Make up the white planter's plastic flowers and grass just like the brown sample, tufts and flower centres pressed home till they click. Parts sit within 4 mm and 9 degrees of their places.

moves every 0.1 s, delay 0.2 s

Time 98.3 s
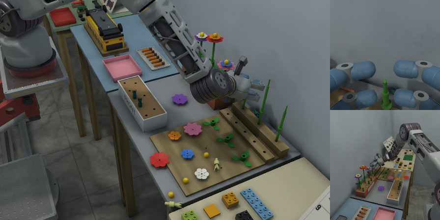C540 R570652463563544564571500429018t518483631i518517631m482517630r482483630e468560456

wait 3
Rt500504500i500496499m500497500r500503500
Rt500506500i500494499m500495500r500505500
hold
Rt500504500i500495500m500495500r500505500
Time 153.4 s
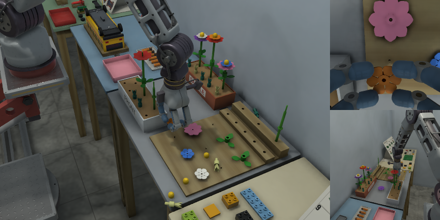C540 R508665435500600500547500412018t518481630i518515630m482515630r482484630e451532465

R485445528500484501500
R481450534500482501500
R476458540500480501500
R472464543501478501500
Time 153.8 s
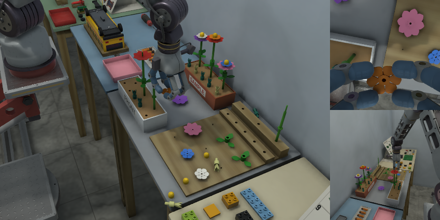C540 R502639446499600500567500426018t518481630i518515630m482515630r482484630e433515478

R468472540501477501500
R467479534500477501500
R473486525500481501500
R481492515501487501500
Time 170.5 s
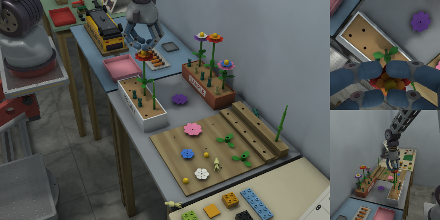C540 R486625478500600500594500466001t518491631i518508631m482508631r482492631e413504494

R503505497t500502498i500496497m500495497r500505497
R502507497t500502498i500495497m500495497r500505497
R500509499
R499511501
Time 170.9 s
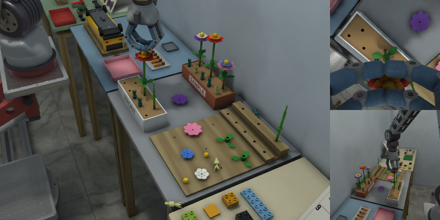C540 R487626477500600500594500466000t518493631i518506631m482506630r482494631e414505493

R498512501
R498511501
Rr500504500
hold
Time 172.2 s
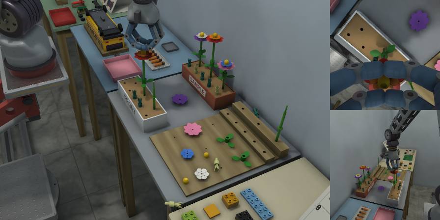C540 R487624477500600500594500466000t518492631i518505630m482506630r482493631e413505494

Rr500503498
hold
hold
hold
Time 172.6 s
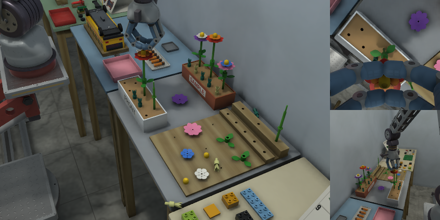C540 R487624477500600500594500466000t518492631i518505630m482506630r482493631e413504494

Ri500498499
Rm500498499
Rt500501499
R502502500
R503506499
R503508499
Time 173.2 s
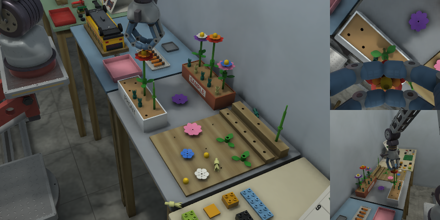C540 R487624477500600500594500466000t518492630i518505630m482506630r482493631e413505493

R501506500
R499503501m500498498r500502498
R497502501
R497501501m500498499
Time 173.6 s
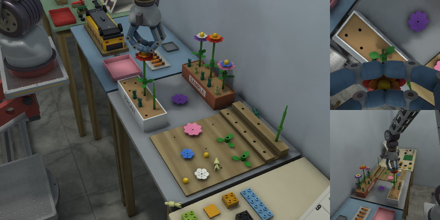C540 R488627477500600500594500466000t518492630i518505630m482506630r482494630e415505493

R498499500
R499496500
R500493500
R500494500
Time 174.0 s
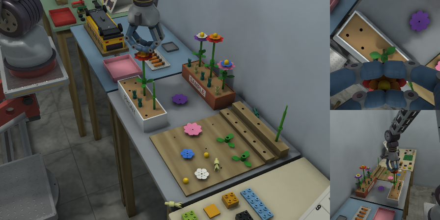C540 R487627477500600500594500466000t518492630i518505630m482506630r482494630e415505493

hold
hold
hold
hold
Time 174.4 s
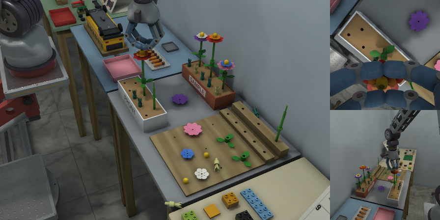C540 R487624477500600500594500466000t518492630i518505630m482506630r482493630e413504494

hold
hold
R500499500
R501493497500498500500t500500499i500500499m500500499r500500499
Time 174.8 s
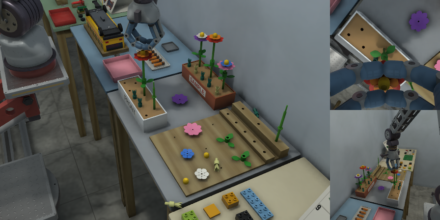C540 R487624477500600500594500466000t518492630i518505630m482506630r482493630e413504494

R501487491500495500500t500494500i500507500m500507500r500493500
R500488476500486500500t500489502i500513501m500514501r500487501
R498495461500475500500t500489501i500514501m500514501r500486501
R494508450500466500500t500493500m500509501r500491501
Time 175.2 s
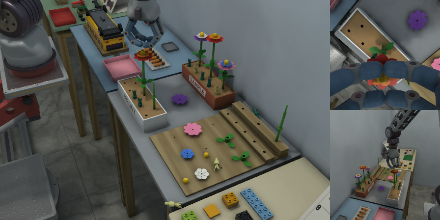C540 R487621474500600500596500471003t518489630i518508630m482509629r482490630e412504493

R490518445500462499500
R492524443500464499500i500501500
R495526443500469500500r500501500
R500527443499474500500m500499500
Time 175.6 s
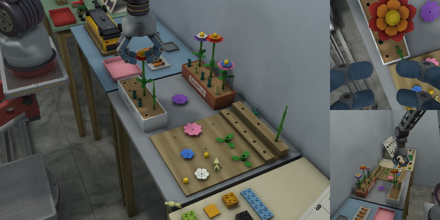C540 R484625453500600501598499520024t518480631i518520631m482520631r482479631e414506487

R504527443499477500500t500501500
R507528443499480500500
R509529444499481500500m500499500r500501500
R511529445499481499500
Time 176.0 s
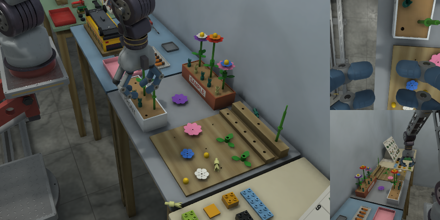C540 R484636429500600501584500554023t518480631i518520631m482520631r482480631e424512472

R513530446499480499500
R515532447499478499500
R517534449499477500500
R519535450499476500500
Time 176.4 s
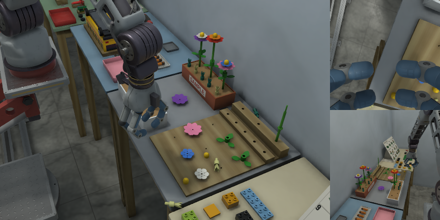C540 R489651402500600501562499578023t518481631i518520631m482519630r482481631e436528451

R521535451499475499500
R519532455499477499500
R518528461499480499500
R514521471499485499500
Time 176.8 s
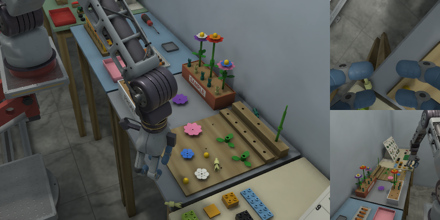C540 R497665382500600501531499595023t518481631i518520631m482519630r482481631e444546437

R509515481499490499500
R504507491
R502502497
R501499500500500500500
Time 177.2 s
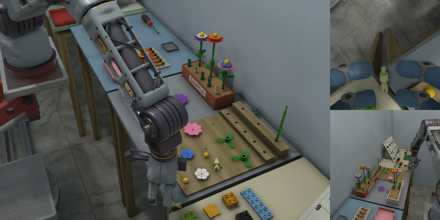C540 R500672373500600500516500599023t518481631i518520631m482519630r482481631e447557431

hold
hold
R501508500
R502516500
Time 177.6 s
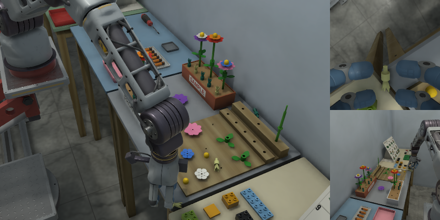C540 R501671373500600500516500599023t518481631i518520631m482519630r482481631e447557431

R502522500
R502522500
R501520500
R501514500
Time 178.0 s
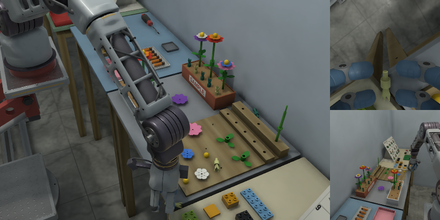C540 R501678373500600501516499599023t518481631i518520631m482519630r482481631e448561430

R500507500
hold
hold
R500500500
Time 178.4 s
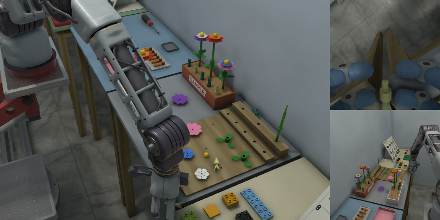C540 R502683373500600500516500599023t518481631i518520631m482519630r482481631e450565428

Rt500501500i500498500m500498500r500502500
Rt500505500i500495500m500495500r500505500
Ri500495500
Rt500504500i500495500m500495500r500505500
Rt500503500i500495500m500495500r500504500
Rt500503500
Rt500499499i500499499m500499499r500501499
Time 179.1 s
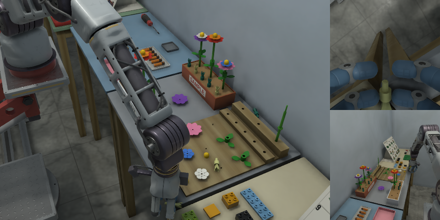C540 R502683373500600500516500599013t518485631i518515631m482514631r482486631e450565428

Rt500500499i500497498m500496498r500504498
R500499500t500501498i500495496m500493496r500507496
R500493500t500504497i500493496m500492495r500509495
R500487500t500503498
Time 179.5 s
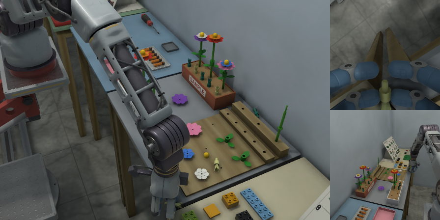C540 R502683373500600500516500599007t518487630i518510629m482513631r482487631e450564428

R500484500i500497499
R500485500
R500490500
hold
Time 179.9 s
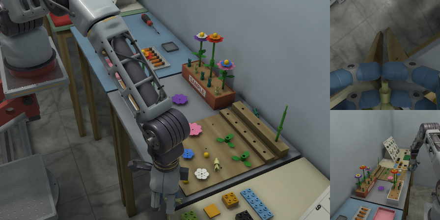C540 R502677373500600500516500599000t518490628i518505627m482512630r482487630e448561430

hold
R500498510500497500500
R499495522500492500500
R499491539500486500500m500493497
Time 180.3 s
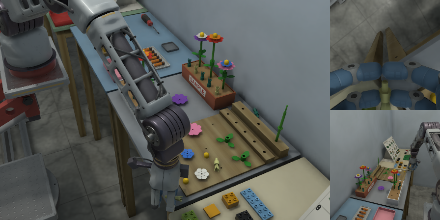C540 R502676373500600500516500599000t518490628i518505627m482512630r482487630e448560430

R499490551500482499500
R500493562500479499500
R498497565500477499500
R498503563500477500500
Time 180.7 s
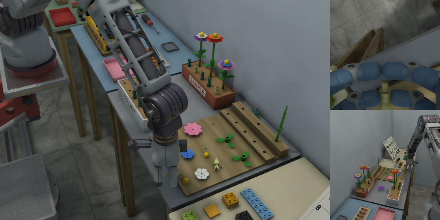C540 R502673394501600500490500599000t518490628i518505627m482512630r482487630e449546441

R498507556501480500500
R500509543501485500500
R500506527501491500500
R500504513501496500500
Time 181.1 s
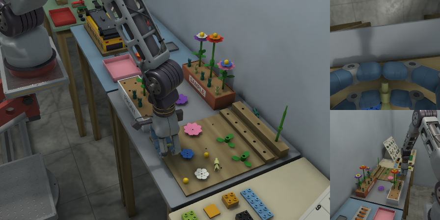C540 R501675418502600500462500592000t518490628i518505627m482512630r482488630e451539452

hold
hold
R500500500500500500500
R500501500
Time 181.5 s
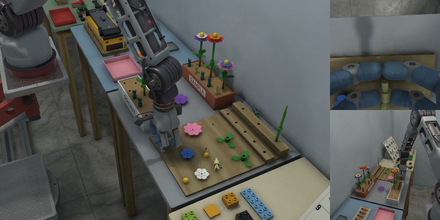C540 R501676421502600501458500591000t518490628i518505627m482512630r482488630e451539454

R500505500
R500510500
R500513500
R500512500
R501507500
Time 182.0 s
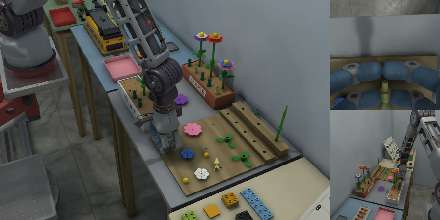C540 R501678421501600501458500591000t518490628i518505627m482512630r482488630e452540453

hold
hold
hold
Rt500499501i500501501m500494497r500507497
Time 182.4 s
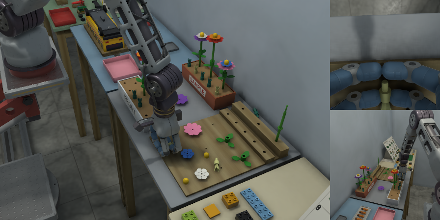C540 R502681421502600501458500591000t518490628i518505627m482512630r482488630e454543452

Rt500496502i500506502m500499499r500502499
Rt500493502i500511503m500504500r500496500
Rt500493502i500512503m500506501r500494500
Rm500506500r500494500
hold
Rm500501500r500499500
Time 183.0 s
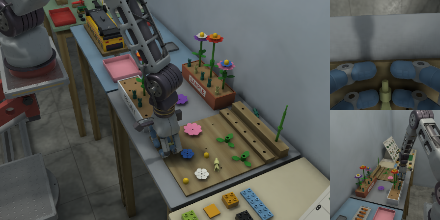C540 R502681421502600501458500591016t518483630i518515630m482516630r482484630e454543452

hold
hold
hold
R500499500
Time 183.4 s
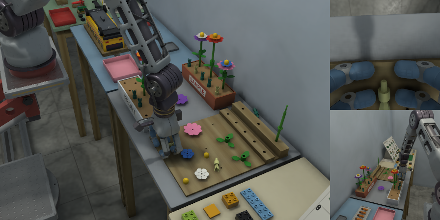C540 R502681421502600501458500591020t518482631i518518630m482519630r482481630e454543452

R500492500t500499500i500501500m500501500
R500484501500501501500
R499482502500509501500
R500485504501520501500
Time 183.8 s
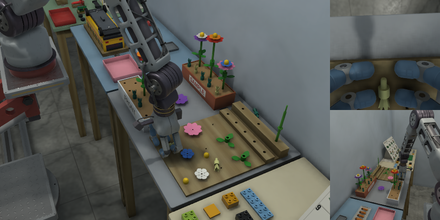C540 R501678421501600501459500591021t518481631i518519630m482519630r482481630e452541453

R500491506502532501500
R501495507502540500500
R501498508502543500500
R502498509502544500500
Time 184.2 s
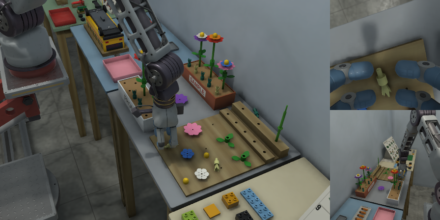C540 R502673424501600503500497600022t518481631i518519630m482519630r482481630e451537455

R503498509503544500500
R504498507503545499500
R506498507502545499500
R506498507502544499500
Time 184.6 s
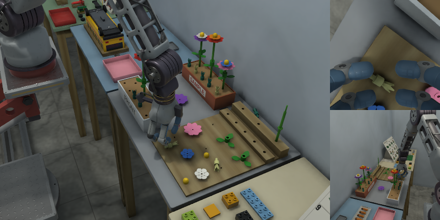C540 R503673427504600505553494584022t518481631i518519630m482519630r482481630e450536456

R507498506501544498500
R507498504501545498500
R508498503501545498500
R508498502500545498500
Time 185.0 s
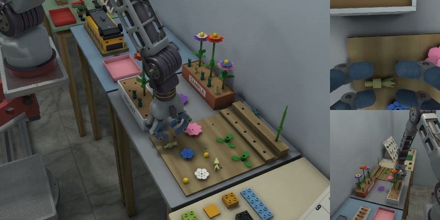C540 R506672430509600502593491534022t518481631i518519630m482519630r482481630e450535458

R508498501500544498500
R507498501500544498500
R507498499499545498500
R507498499498545498500
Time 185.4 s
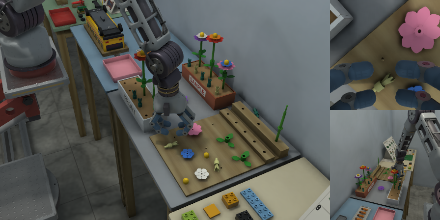C540 R509671430512599495592487463022t518481631i518519630m482519630r482481630e451534462

R506498498498541498500
R505498497498536498500
R503498497499527499500
R502499499499517500500
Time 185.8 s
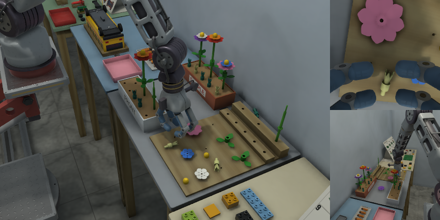C540 R512670429510599488560484422022t518481631i518519630m482519630r482481630e453534464

R501500499499509500500
hold
hold
hold
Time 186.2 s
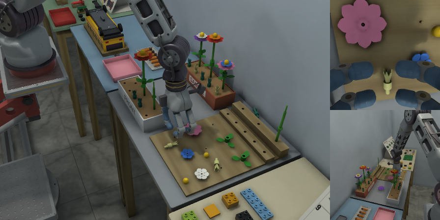C540 R512670428507598484541483410022t518481631i518519630m482519630r482481630e454535465

R500507498
R500514496
R501520495
R502521495
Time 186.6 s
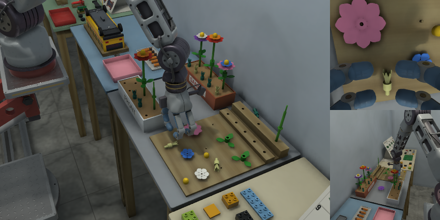C540 R512673428507599484541483410022t518481631i518519630m482519630r482481630e455537464

R502519496
R501513497
R500507499
hold
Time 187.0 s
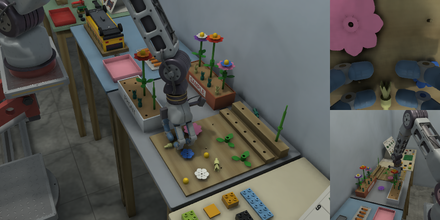C540 R513680426507599484541483410022t518481631i518519630m482519630r482481630e458541462

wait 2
Rt500504500i500497500m500497500r500503500
Rt500505500i500495500m500495500r500505500
Rt500505500
Rt500504500i500495500m500495500r500505500
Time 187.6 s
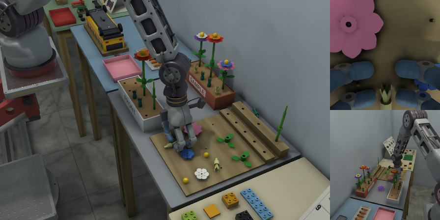C540 R513681426507598484541483410021t518481631i518519630m482519630r482482630e459542461

Ri500495500m500495500r500505500
Rt500503500i500495500m500495500r500505500
Rt500503500i500495500m500495500r500505500
Rt500504500i500495500m500501500r500499500
